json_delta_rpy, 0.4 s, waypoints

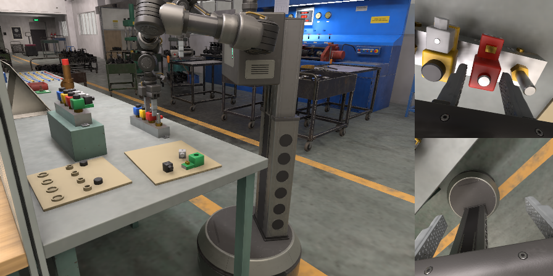R 335 -194 1163, 0 0 -100, 0 -100 0, 110. L 480 56 937, 0 0 -100, -54 84 0, 46. Base. Camera 394 1306 1253, -12 -94 -33, -99 13 0

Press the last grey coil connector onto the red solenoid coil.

{"right": {"position": {"x": -0.2, "y": 0.0, "z": 0.0}}, "left": {"position": {"x": -11.7, "y": 31.2, "z": 31.5}, "rotation": {"roll": 0.0, "pitch": 0.0, "yaw": -12.6}, "grip": 0.37}, "base": {"forward": -0.2, "left": 0.0, "turn_left": 0.0}}
